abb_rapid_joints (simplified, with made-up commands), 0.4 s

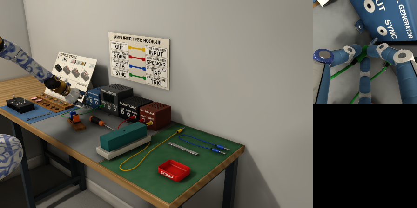R joints -62 48 -35 102 -13 -7 107, 622 318 51, 71 17 -68, 53 -77 36, 12, tips 0 -15 146, 11 6 145, -13 8 146. Torso joints 533. Base. Camera 110 -1204 631, 51 79 -35, 84 -55 -1
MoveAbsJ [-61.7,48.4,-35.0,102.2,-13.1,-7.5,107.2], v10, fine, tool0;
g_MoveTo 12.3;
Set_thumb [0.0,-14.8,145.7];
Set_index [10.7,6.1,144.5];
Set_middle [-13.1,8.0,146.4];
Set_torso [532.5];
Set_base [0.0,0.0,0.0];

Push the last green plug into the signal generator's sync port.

MoveAbsJ [-56.1,46.2,-29.9,102.8,-17.9,-9.9,104.7], v60, fine, tool0;
g_MoveTo 0.0;
Set_thumb [0.0,-12.4,144.6];
Set_index [10.9,6.3,144.7];
Set_middle [-10.5,4.6,144.9];
Set_base [0.2,0.1,0.0];
